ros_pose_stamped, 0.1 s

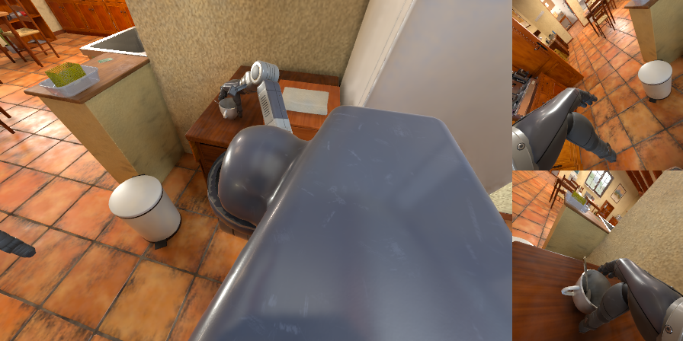R 339 -724 49, 24 -13 -96, 85 -45 27, 96, tips 15 -12 123, 21 106 124, 4 106 125, -12 107 122, -28 104 102. L 457 -73 186, 0 0 -100, -100 0 0, 96, tips 15 12 123, 21 -106 124, 4 -106 125, -13 -107 122, -28 -104 102. Camera 53 -77 471, 17 -62 -76, -96 -27 0
right_pose: {position: {x: 0.3388, y: -0.7236, z: 0.0494}, orientation: {x: 0.850, y: 0.509, z: 0.068, w: 0.118}}
right_gripper: {position: 0.0960}
right_thumb: {thumb_x: 0.0151, thumb_y: -0.0121, thumb_z: 0.1230}
right_index: {index_x: 0.0211, index_y: 0.1059, index_z: 0.1242}
right_middle: {middle_x: 0.0039, middle_y: 0.1061, middle_z: 0.1252}
right_ring: {ring_x: -0.0124, ring_y: 0.1067, ring_z: 0.1220}
right_little: {little_x: -0.0279, little_y: 0.1043, little_z: 0.1023}
left_pose: {position: {x: 0.4568, y: -0.0733, z: 0.1864}, orientation: {x: 0.708, y: -0.707, z: -0.001, w: 0.000}}
left_gripper: {position: 0.0960}
left_thumb: {thumb_x: 0.0151, thumb_y: 0.0120, thumb_z: 0.1231}
left_index: {index_x: 0.0211, index_y: -0.1057, index_z: 0.1242}
left_middle: {middle_x: 0.0040, middle_y: -0.1062, middle_z: 0.1253}
left_ring: {ring_x: -0.0125, ring_y: -0.1069, ring_z: 0.1216}
left_little: {little_x: -0.0281, little_y: -0.1044, little_z: 0.1022}

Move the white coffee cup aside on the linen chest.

right_pose: {position: {x: 0.3386, y: -0.7241, z: 0.0490}, orientation: {x: 0.850, y: 0.509, z: 0.068, w: 0.118}}
right_thumb: {thumb_x: 0.0151, thumb_y: -0.0077, thumb_z: 0.1237}
right_index: {index_x: 0.0211, index_y: 0.1038, index_z: 0.1247}
right_middle: {middle_x: 0.0040, middle_y: 0.1041, middle_z: 0.1251}
right_ring: {ring_x: -0.0124, ring_y: 0.1048, ring_z: 0.1220}
right_little: {little_x: -0.0279, little_y: 0.1028, little_z: 0.1033}
left_pose: {position: {x: 0.4568, y: -0.0734, z: 0.1862}, orientation: {x: 0.708, y: -0.707, z: -0.001, w: 0.000}}
